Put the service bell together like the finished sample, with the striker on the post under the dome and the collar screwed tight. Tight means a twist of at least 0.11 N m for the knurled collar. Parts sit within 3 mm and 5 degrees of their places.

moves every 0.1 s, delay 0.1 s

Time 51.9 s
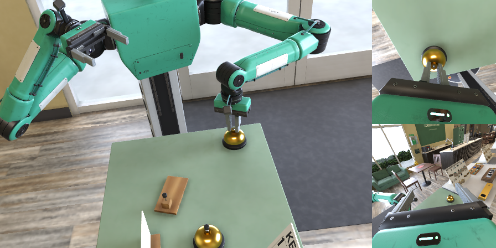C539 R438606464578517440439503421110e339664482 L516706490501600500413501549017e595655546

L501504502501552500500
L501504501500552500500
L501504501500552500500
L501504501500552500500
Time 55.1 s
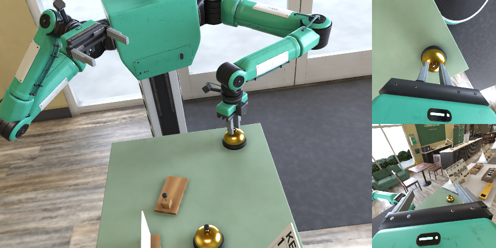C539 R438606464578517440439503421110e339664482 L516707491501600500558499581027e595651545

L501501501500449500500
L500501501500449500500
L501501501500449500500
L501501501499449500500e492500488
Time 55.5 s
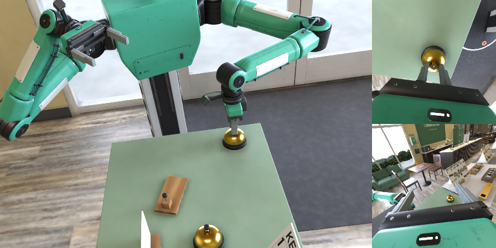C539 R438606464578517440439503421110e339664482 L516707491501600501484499599027e595653545

L501501501499448500500
L501501502500448500500
L501501502500449500500
L501501501500449500500
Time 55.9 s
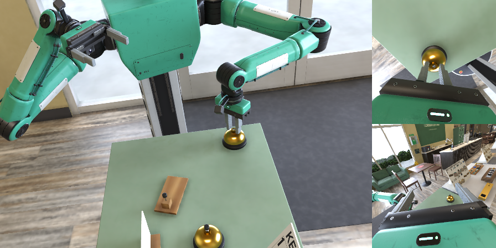C539 R438606464578517440439503421110e339664482 L516707491501600500414501551027e595655546

L501501501500449500500
L501501501500449500500
L500501501499448500500
L500501501499449500500
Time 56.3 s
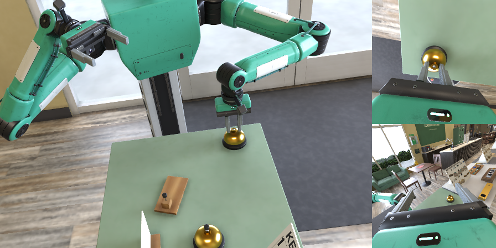C539 R438606464578517440439503421110e339664482 L516707491501600500403501476027e595658546

L501501501500455500500
L501501501500465500500e492501488
L501501501500478500500
L501501501500490500500
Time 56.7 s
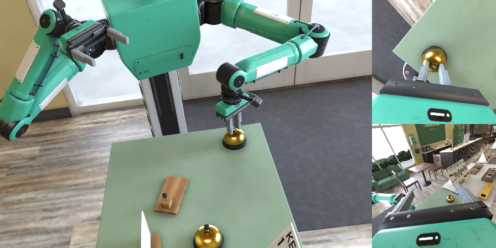C539 R438606464578517440439503421110e339664482 L516707490501600500427501431027e594659546

hold
hold
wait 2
L500501502500500500481
hold
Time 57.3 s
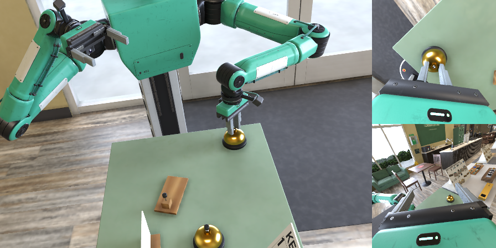C539 R438606464578517440439503421110e339664482 L516707490501600500431501428027e594659546

L501501501
hold
L501501501500507500500
L501501501500520500500
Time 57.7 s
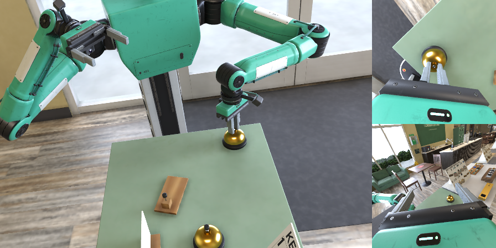C539 R438606464578517440439503421110e339664482 L516707491501600500428501431017e594659546

L501502501500533500500
L501502501500543500500
L501502501500549500500
L501503501500551500500
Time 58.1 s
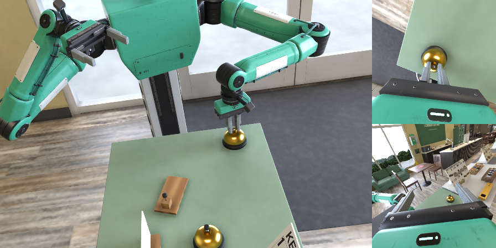C539 R438606464578517440439503421110e339664482 L516707491501600500401501484017e595658546

L501503501500552500500
L501504501500552500500e494492488
L501504501500551500500
L501504501500551500500
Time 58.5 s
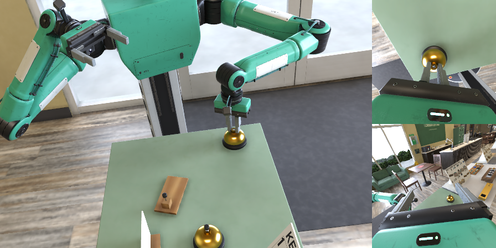C539 R438606464578517440439503421110e339664482 L516707491501600500419501558017e595654545

L501505501500552500500
L501505501500552500500
L501505501501543500500
L501505501501530500500
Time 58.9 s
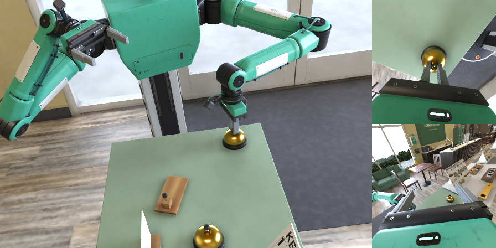C539 R438606464578517440439503421110e339664482 L516707491501600500473501596017e595653545

L501505501500520500500
L501505501500517500500
L501505501500517500500
L501505501500517500500
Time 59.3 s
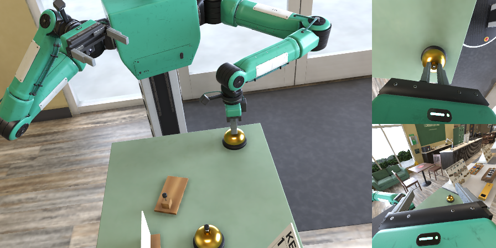C539 R438606464578517440439503421110e339664482 L516707491501600500508500600017e595652545

L501505501500525500500
L501505501500539500500e493496488
L501505501500548500500e493495488
L501505501500551500500e493495488
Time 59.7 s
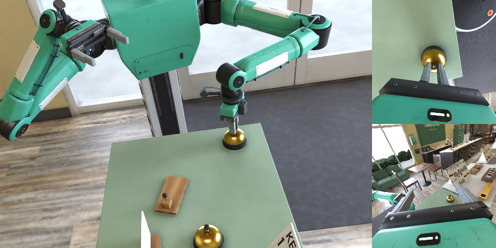C539 R438606464578517440439503421110e339664482 L516707490501600500550499587017e595651545

L501505501500551500500e492495487
L501505502501551500500
L501505502501551500500
L501505502500552500500
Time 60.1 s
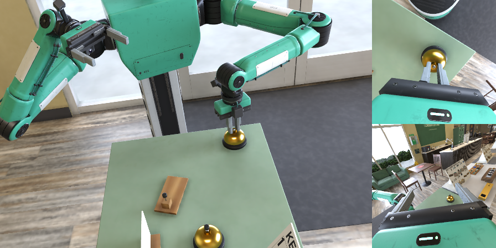C539 R438606464578517440439503421110e339664482 L516707490501600500596499528017e595649545

L501501501500498500500
L501500501
hold
hold
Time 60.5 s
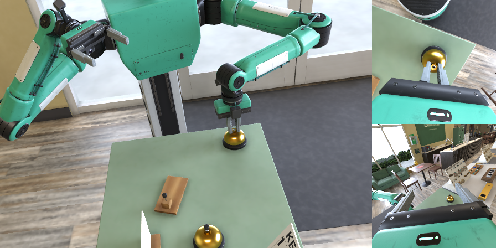C539 R438606464578517440439503421110e339664482 L516707490501600500598499520017e595649545

hold
L501502502
L501503502500502500500
L501504501500505500500
L501504501500509500500
L501504501500512500500
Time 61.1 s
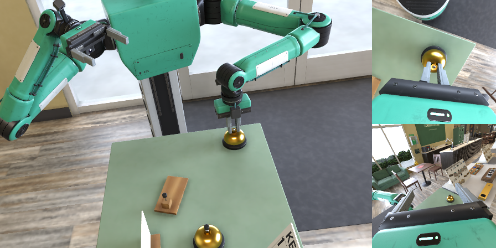C539 R438606464578517440439503421110e339664482 L516707490501600500599499515017e595649545

L501504502500513500500
L501504502500511500500
L501504502500509500500
hold
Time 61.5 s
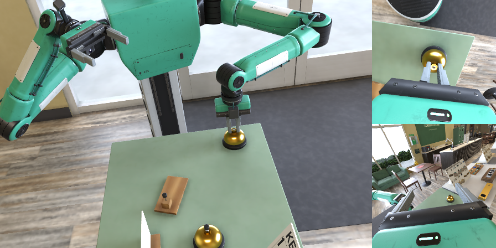C539 R438606464578517440439503421110e339664482 L516707491501600500600499499017e595649545

hold
L501504501500504500500
L501505501500507500500
L501505501500510500500
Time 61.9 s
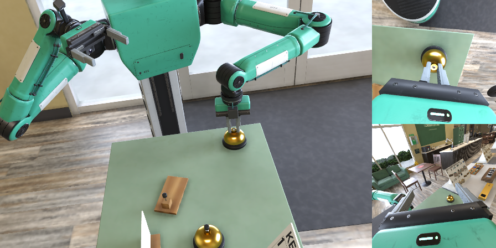C539 R438606464578517440439503421110e339664482 L516707491501600500600499495017e595649545

L501505502501512500500
L501505502501511500500
L501505501500508500500
L501505501500505500500
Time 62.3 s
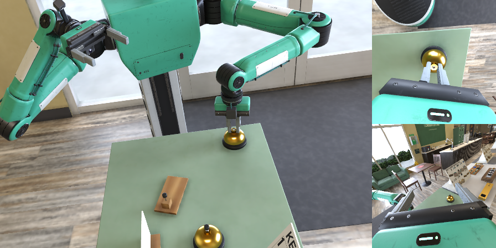C539 R438606464578517440439503421110e339664482 L516707491501600500598499479017e595648545

hold
hold
L501502502
L501500502
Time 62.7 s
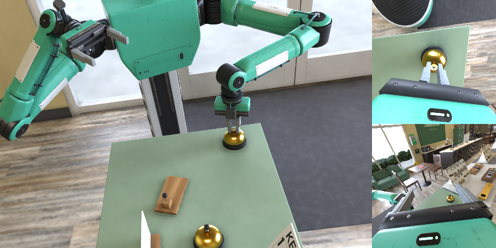C539 R438606464578517440439503421110e339664482 L516708490501600500597499476017e595648545

hold
L500500501500500500514
L500500501500500500511
hold
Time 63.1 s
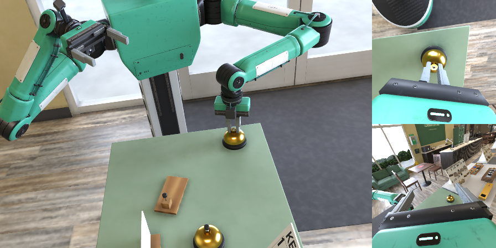C539 R438606464578517440439503421110e339664482 L516707491501600500597499476030e595648544

R502500502
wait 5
L501501501
hold
hold
L500492500500496500500
L497484497500492500500
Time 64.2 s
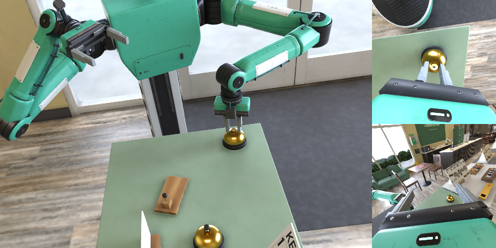C539 R438606464578517440439503421110e339664482 L516707491501600501597499477028e595648544

L492484490499488500500e484489476
L487490484500485501500e480491471
L481495476500483501500
L476498470500482500500
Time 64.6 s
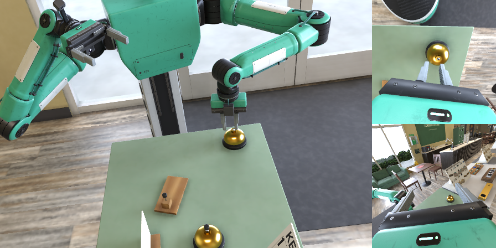C539 R438606464578517440439503421110e338664482 L512701486501600500600499493028e592645540

L474499468500482500500
L474499468499482500500
L474499468499482500500
L475498468499481500500
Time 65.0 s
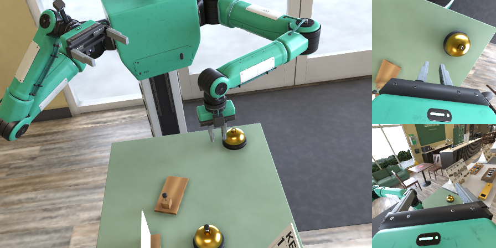C539 R438606464578517440439503421110e339664482 L500700472501600501598499521028e580645527

L474498468499481500500
L474499468499482500500
L474499467499482500500
L475499467499482501503
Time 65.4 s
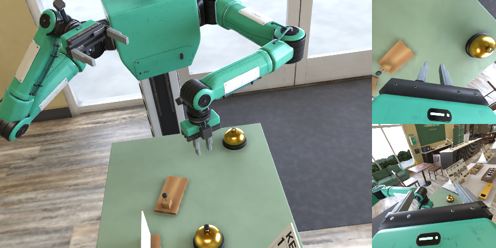C539 R438606464578517440439503421110e339664482 L488699458501600501588499547028e565645516

L475499468499482501500
L475499468499481500497
L474498468499481500500
L474499468499482500500
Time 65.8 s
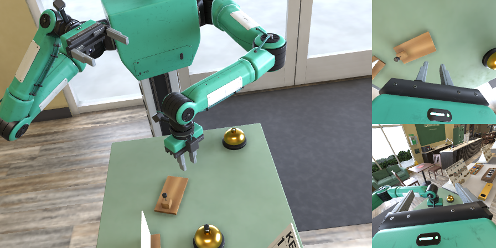C539 R438606464578517440439503421110e339664481 L474698442501600501569499572027e543644506

L475499468499482500500
L476499469499482500500
L481501475499484500500
L486504482499486500503
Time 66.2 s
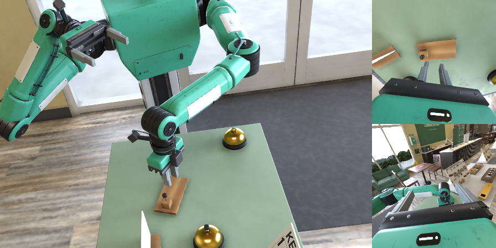C539 R438606464578517440439503421110e339664481 L462698428501600501547499588027e522643502

L493508491499490500500
L498511498499494500496
L501508501
L502503502499499500500
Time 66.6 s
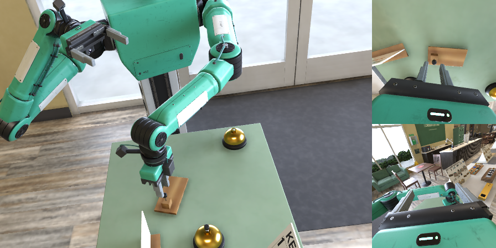C539 R438606464578517440439503421110e339664481 L459701424501600501535499594029e517644501

hold
hold
hold
hold
L501507503
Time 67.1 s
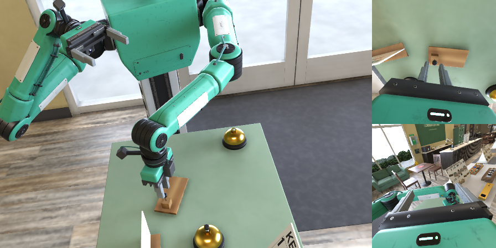C539 R438606464578517440439503421110e339664481 L459701424501600500534499594026e517644501

L502513504
L502514504
L501511503
L501506502
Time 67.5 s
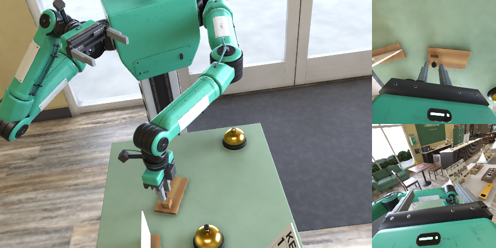C539 R438606464578517440439503421110e339664481 L459706424501600500534499594026e517647502

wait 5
L501500503
hold
L501500503
hold
L501500503
L501500503500500500481
